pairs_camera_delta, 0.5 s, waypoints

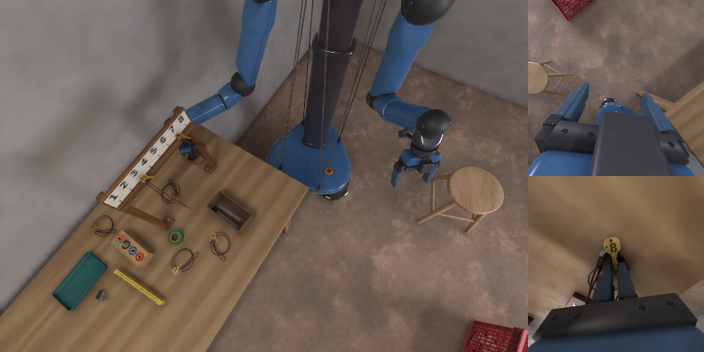R -336 -108 1240, 7 37 93, -23 -90 38, 13. L 479 14 867, 12 69 71, -99 15 2, 94. Base. Camera 1102, -8 -37 -93

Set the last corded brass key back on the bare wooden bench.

R: position x=+0 y=+1 z=+2 rotation rx=+0.0 ry=-0.1 rz=+0.0 | L: position x=+0 y=+0 z=+0 | base forward=+0 left=+0 turn_left=+0.0
